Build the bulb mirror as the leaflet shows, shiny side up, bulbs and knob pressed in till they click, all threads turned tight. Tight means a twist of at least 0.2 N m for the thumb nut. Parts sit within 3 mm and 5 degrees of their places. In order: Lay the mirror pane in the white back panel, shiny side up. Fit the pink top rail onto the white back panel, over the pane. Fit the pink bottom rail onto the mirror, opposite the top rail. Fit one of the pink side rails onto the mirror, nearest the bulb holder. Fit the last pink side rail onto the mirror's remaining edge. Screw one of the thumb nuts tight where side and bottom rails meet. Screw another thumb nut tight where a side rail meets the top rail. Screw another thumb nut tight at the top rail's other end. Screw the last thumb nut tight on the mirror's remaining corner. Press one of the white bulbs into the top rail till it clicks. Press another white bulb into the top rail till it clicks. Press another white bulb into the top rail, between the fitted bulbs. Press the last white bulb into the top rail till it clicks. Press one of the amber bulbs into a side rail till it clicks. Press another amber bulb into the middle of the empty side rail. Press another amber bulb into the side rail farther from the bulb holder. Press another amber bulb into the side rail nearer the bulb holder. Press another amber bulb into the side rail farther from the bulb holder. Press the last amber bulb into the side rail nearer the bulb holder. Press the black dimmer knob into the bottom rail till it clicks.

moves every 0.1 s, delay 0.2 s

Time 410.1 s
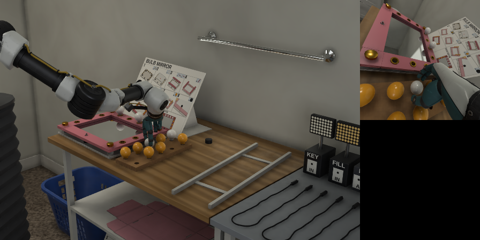C520 R471681698500600500478500598049t515515624i524579625m506579626r490540566l479539559e427613617

Rt500505500i500496501m500494500
hold
Ri500495500
Rt500504500i500494500m500494500
Rt500504500i500494500m500494500
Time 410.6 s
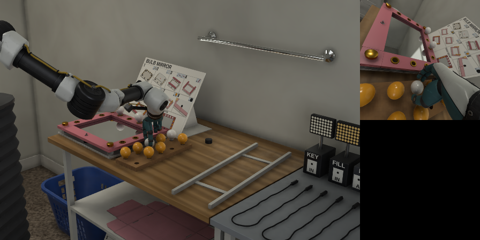C520 R471681698500600500478500598043t515518624i524576626m506575626r490540566l479539559e427614617

Ri500495500m500494500
Rt500504500i500494500m500494500
Rt500499500i500494500m500500499
Ri500494500
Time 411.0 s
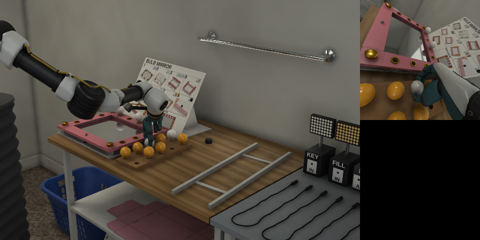C520 R471681698500600500478500598033t515521625i524570626m506569626r490540566l479539559e427614617

Rt501516497i499494498m500492497r500500499l500500499
Rt503532491i498489496m500485495r500500497l500500497
Rt502529492m500487496
Rt502528491i498488496m500487495r500500497
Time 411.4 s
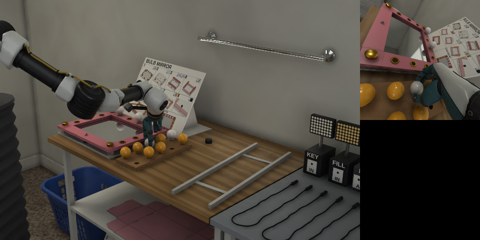C520 R471681698500600500478500598031t515520625i524566626m506567625r490540566l479539559e427613617

Rt502529491i498487496m499485494r500500497l501501498
Rl501501498
Rt503528491r500500497l501501498
Rt503532489i498485495m500483493r500500497l500500498
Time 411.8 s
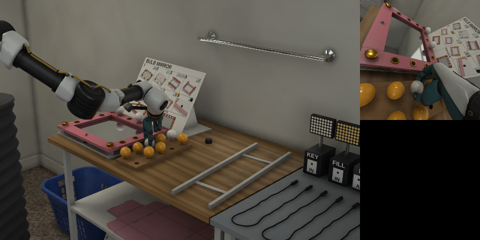C520 R471681698500600500478500598028t515523624i523566625m506567625r490540561l479540556e427613617

R499498500t503528491i499487496m500485494l500500498
R499492500r500501497l500500498
R499484500l500501498
R499471500
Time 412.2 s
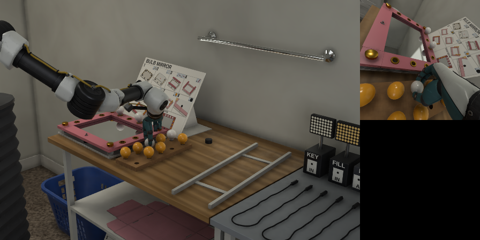C520 R471681698500600500478500598028t515524624i523566625m506567625r490540559l479540553e427613617

R499459501r499501499
R497451505
R494452512499501500500
R487465532500503500500
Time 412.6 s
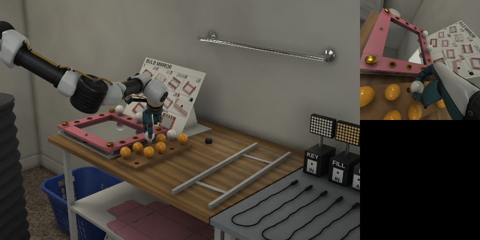C520 R472671698500600500478500598028t515524624i524566625m505567626r490541557l479541551e431606613

R480480553500506500500
R475492568500507500500t503530490i498486496m500483493r500501499
R475496573500508500500t504533488i497484495m500481492l500500499
R474498573500508500500t504537485i497482493m500479490
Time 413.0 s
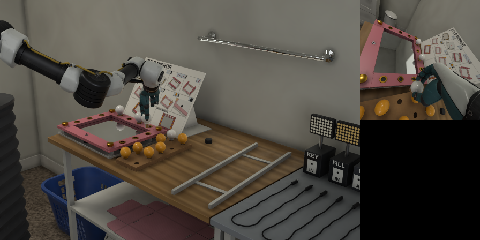C520 R467657709500600500482500598028t515524624i524566625m505567626r490542556l478541551e431607618

R473498572500507500500t505539484i497482493r500501500
R473498570500507499500
R474499569500507499500
R475503566500507499500
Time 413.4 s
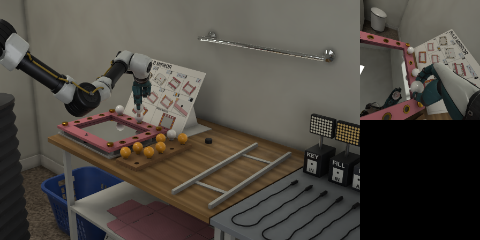C520 R456657742499600500493500600027t515524624i524565625m506567626r490543556l478541551e412623658

R476509561500506499500
R483521542500504499500
R491529521
R497527505
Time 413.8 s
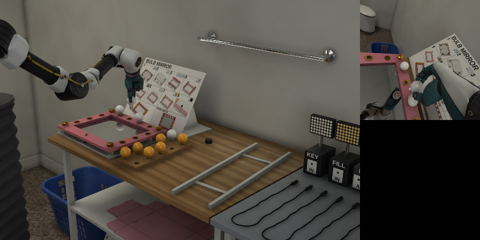C520 R446659767499600500503500600027t515524624i524565625m507567626r490543556l478541551e400616681

R498517500501501499500
R499507498
Rt504532488i497486495m499481491
Rt504528490i497488496m499483492
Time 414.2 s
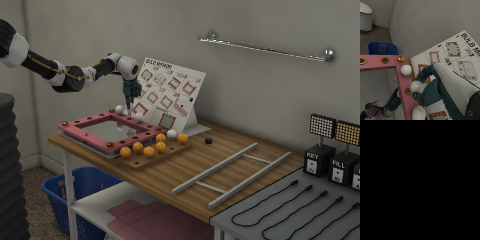C520 R445668770499600500504500600027t515524624i524565625m507567626r490543556l478541551e398615683

hold
hold
hold
hold
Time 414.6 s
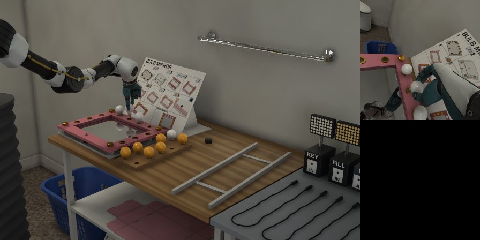C520 R445669770500600500504500600028t516524624i524566625m506567626r490543556l478541551e398615683

R499498498
hold
hold
hold
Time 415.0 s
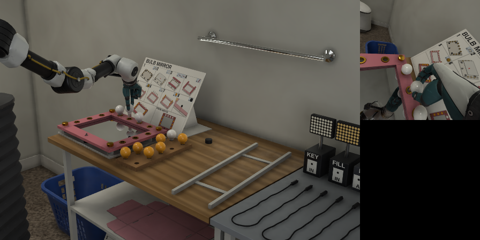C520 R445669770500600500504500600028t516524624i523566625m506567625r490543556l478541551e398616683

hold
hold
Rt502528491
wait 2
R497503499
R496507499
R496506499
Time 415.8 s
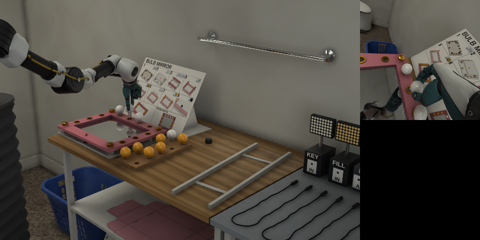C520 R445669770500600500504500600028t516523624i523566625m506567625r490543556l478541551e398616683

R498501499
hold
hold
hold
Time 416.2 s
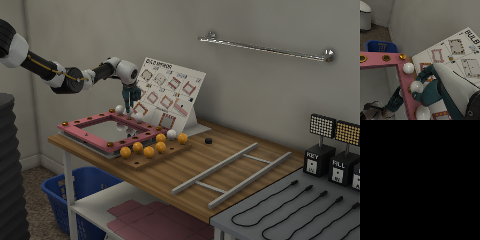C520 R445672770500600500504500600028t516523624i523566625m506566625r490543556l478541551e398616683

R498503499
R498507499
R498509499
R499508499t501528491i499488497
R498509498t501530490i498487496m499483492
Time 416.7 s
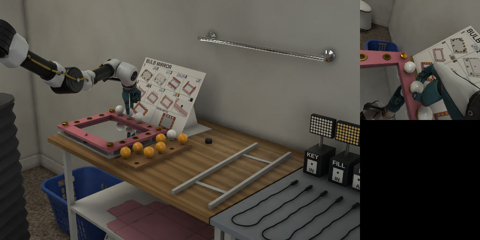C520 R445674770500600500504500600028t516523624i523566625m506566625r490543556l478541551e397616683

R498512498t501534487i498486495m499481491
R498512498t502538485i497484494m499480490
R498510498t504540484i498482494m500481492
R499502498t504540484
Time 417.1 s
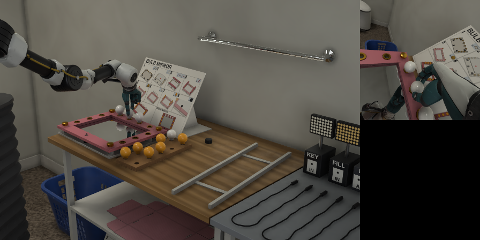C520 R445675770500600501504499600028t516523624i523565625m505566625r490543556l478541551e398614684

R499495498
R499494499
R498494499
hold
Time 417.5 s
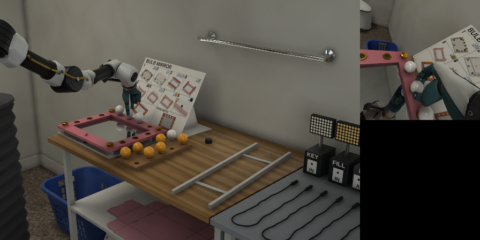C520 R445675770499600500504500600027t517524624i525565625m505566625r490543556l478541551e398616683

Rt503538484m500479490
hold
hold
Rt501520494i498490497m500489495
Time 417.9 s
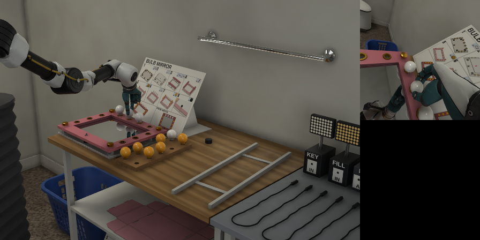C520 R445674770500600500504500600027t517524624i525566625m506567626r490543556l478541551e397616683

Rt500501500i499500500m499500500
Rt500498500i500502500m499502500
Rt500496500i500504500m500504500
Rt500491500i500511500m500511500r500499502l500499501
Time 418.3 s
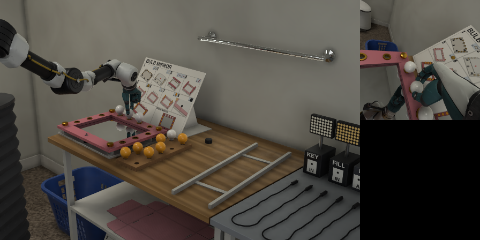C520 R445674770500600500504500600028t517523624i524566625m505567626r490543556l478541551e397616683

Rt499490500i500511500m501511500r500500504l501498505
Rt499494500r500499504l500499504
Ri499504500m501503499r500498507l501498504
Rt499501500r500498505l500499504
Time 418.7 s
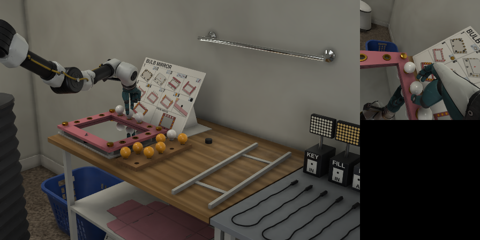C520 R445674770500600500504500600048t516514624i524576625m506578626r490543559l478540553e397616683

Rr500500503
Rr500500502l500501503
Rl501500502
hold
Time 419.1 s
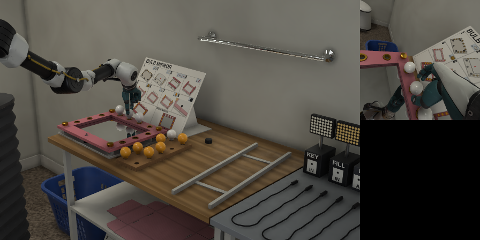C520 R445674770500600500504500600049t515515624i523579625m506579625r490541565l478539558e397616683

R499498499r500499501
hold
R499497499
R499492498
R501486496
R509479488500501500500
R519476478500503500500
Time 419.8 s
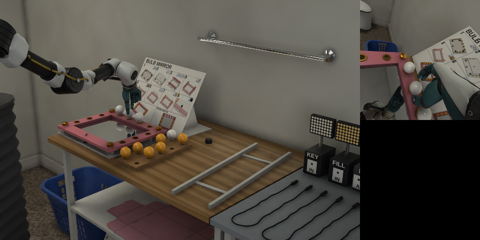C520 R445672770500600500504500600049t515515624i523579625m506579625r490540566l479539559e398616682

R531482465500505500500
R539491456500506500500
R543497451500507500500
R544498451500507500500
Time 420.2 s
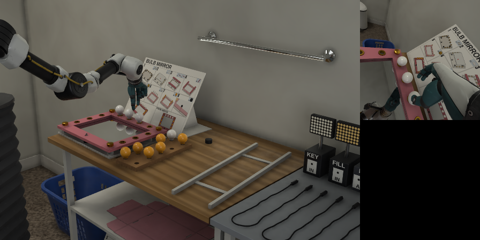C520 R454665760500600500509500600049t515515624i523579625m506579625r490540566l479539559e403619676

R543498452500507500500
R544498452500507500500
R543498452500507500500
R542498453500507500500
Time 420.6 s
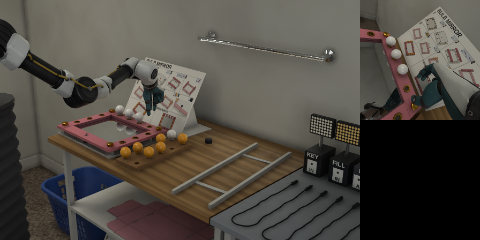C520 R473665741500600500519500598049t515515624i523579625m506579625r490540566l479539559e414620661

R535500460500506499500
R528503468499504499500
R515505481500502500500
R507505491500501500500
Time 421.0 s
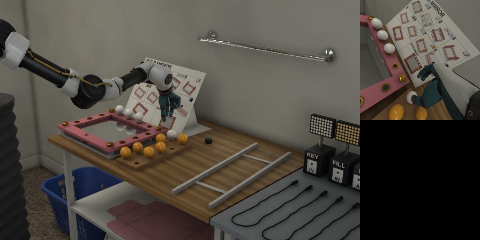C520 R489666724500600500527500596049t515515624i523579625m506579625r490540566l479539559e423616649

R500503497
hold
R498498499
hold
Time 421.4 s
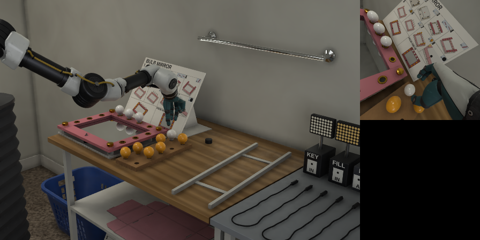C520 R493668720500600500529500596049t515515624i523579625m506579625r490540566l479539559e424615647

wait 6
R498498500
hold
hold
R498497499
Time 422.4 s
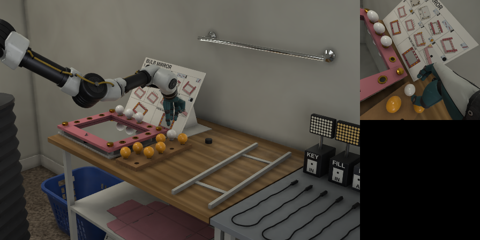C520 R493668720500600500529500596049t515515624i523579625m506579625r490540566l479539559e424615648

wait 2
R498515499500501500500
R498531498
R498533499
R499521499
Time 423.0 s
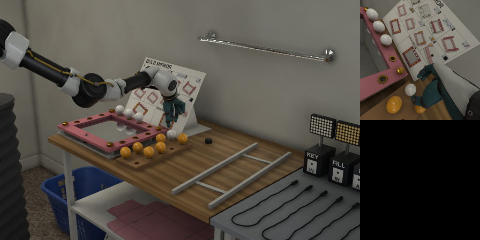C520 R492672720500600500529500596049t515515624i523579625m506579625r490540566l479539559e424615648

R498509500
hold
R498498499
hold
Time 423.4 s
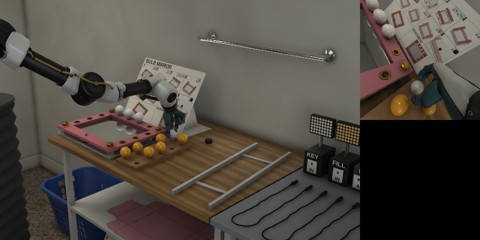C520 R492681720500600500529500596049t515515624i523579625m506579625r490540566l479539559e422615653

hold
R498497499t500505500i500495500m500496500
hold
Rt500505500m500495500
Rt500504500i500495500m500496500
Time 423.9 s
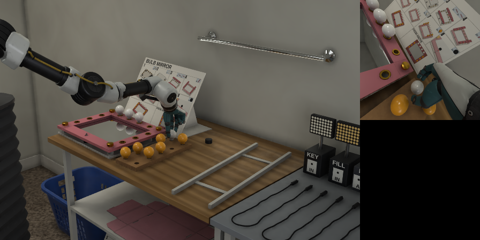C520 R492681720500600500529500596045t515517624i523577625m506577625r490540566l479539559e422615654

Rt500504500m500496500
Rt500504500i500496500m500496500
Rt500504500i500496500m500496500
Rt500504500i500496500m500496500
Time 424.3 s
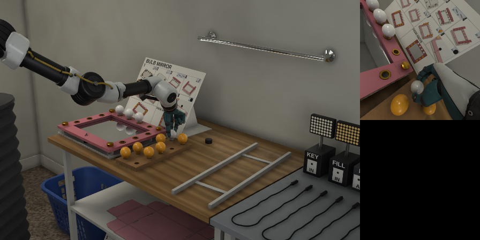C520 R492681720500600500529500596036t515521624i523571625m506573625r490540566l479539559e422615654

Rt500499500i500498500m500496500
Rt500508498i500497499m500497499
Rt502524493i499490497m500491497r500501498l500501498
Rt504538485i498483495m499485494r500500497l501500497
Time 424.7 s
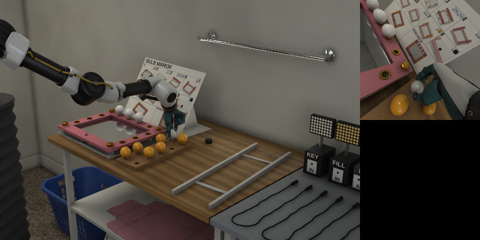C520 R493681720500600500529500596031t515522625i524569626m506569625r490540566l479539559e422615654

Rt504539483i498482494m499482492
Rt504538483i497480493m499480491r500500497l501500497
Rt504537484r500500497
Rm500478490l500500498
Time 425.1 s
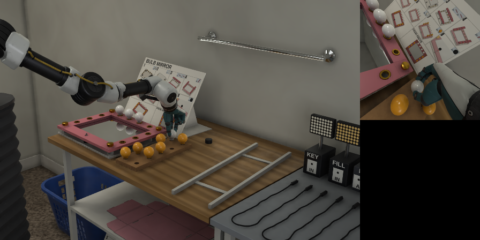C520 R493681720500600500529500596027t515527624i524568625m506570626r490540563l479539557e422615654

Rr500500497l500500498
R498497499
R498493499r500501497l500501498
R498487499
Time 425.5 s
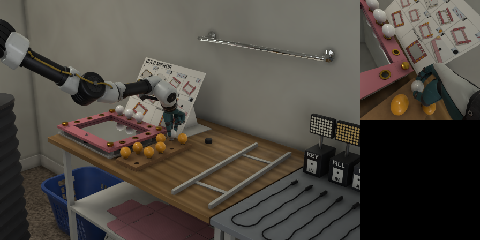C520 R493681720500600500529500596027t515527624i523568625m506570626r490540560l479539554e422615653

R498475499500501500500
R495466502500503500500t505537484r499501498l500501499
R486465511500512500500
R476472522500521500500
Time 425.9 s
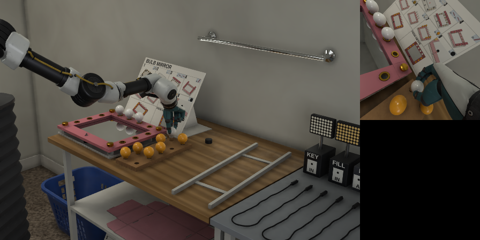C520 R492675720500600500530500595027t515527624i523568625m506570626r490541558l479540552e423616649

R469483530500527500500r500502499l500501499
R467492532500530500500
R467498533500531500500
R469499532500530500500
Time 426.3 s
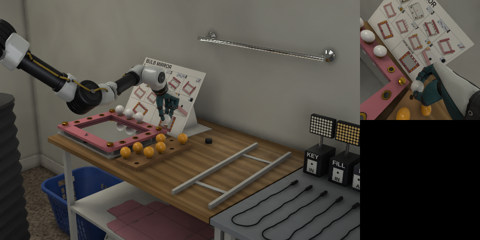C520 R483666729500600500556500583027t515527624i523568625m506570626r490542556l478541551e415624651

R472502528500526500500
R477504523500522500500
R484505514500514499500
R491505507500507499500
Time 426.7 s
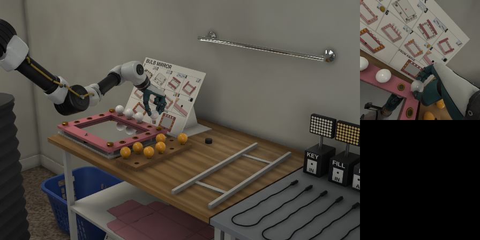C520 R473666740500600500581500558027t515527624i523568625m506570626r490543556l478542551e404628662

hold
hold
hold
hold
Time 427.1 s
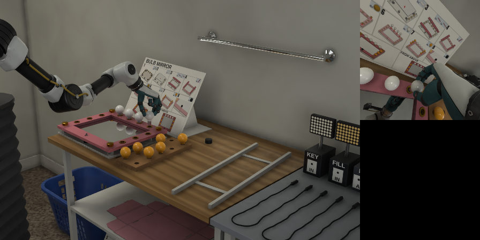C520 R469669744500600500588500547027t515527624i523568625m506570626r490543556l478542551e399628668

hold
Rt506537484m499478489
hold
hold
hold
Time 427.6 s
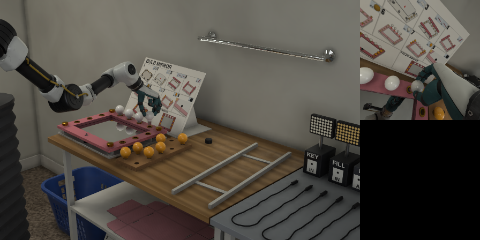C520 R469669744500600500588500547027t515527624i523568625m506570626r490543556l478542551e399628668

hold
R499499499
hold
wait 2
R499503500
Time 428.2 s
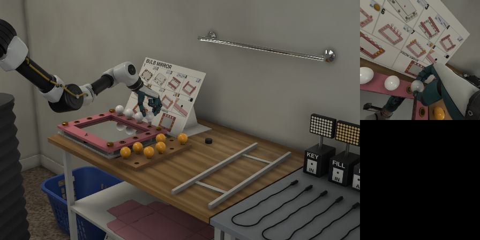C520 R469669744500600500588500547027t515527624i523568625m506570626r490543556l478542551e399628668

R498508500
R497507500
hold
hold
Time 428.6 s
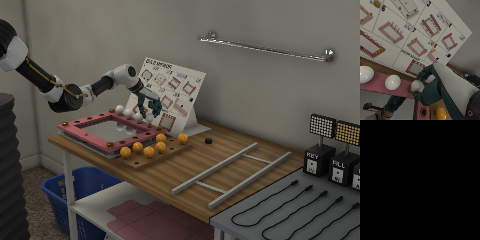C520 R469671744500600500588500547027t515527624i523568625m506570626r490543556l478542551e399628668

hold
R499503499
R499508499
R499509499
R499508500
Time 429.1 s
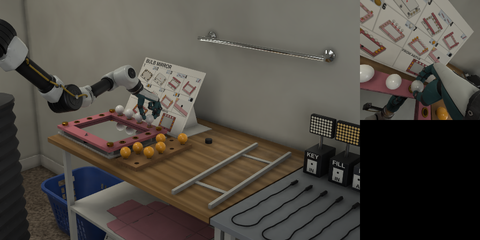C520 R468673744500600500588500547027t515527624i523568625m506570626r490543556l478542551e399628668

R499510499
R498512499
R498512498
R499510499
